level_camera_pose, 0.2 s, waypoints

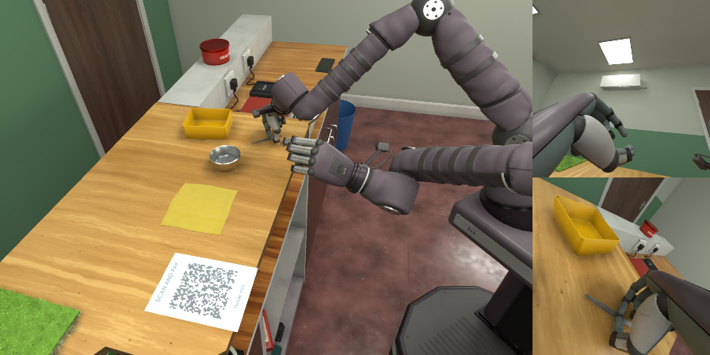R -15 704 984, 0 100 0, -36 0 93, 0, tips 17 32 121, 18 50 122, 7 35 70, -9 33 61, -22 33 55. L 28 506 677, -76 20 62, 50 80 34, 4, tips 15 -26 140, 15 -57 141, 7 -35 80, -9 -32 70, -22 -32 63. Camera 700, -3 66 75, 100 5 0
R496676496500600500464500593000t500500500i500500500m500500500r500500500l500500500 L507627419424520562550580534004t500500500i500500500m500500500r500500500l500500500

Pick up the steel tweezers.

R496672495500600500464500593000t500502499i500498499m500501500r500500499l499501499 L505627421424520562550580534005i499499500
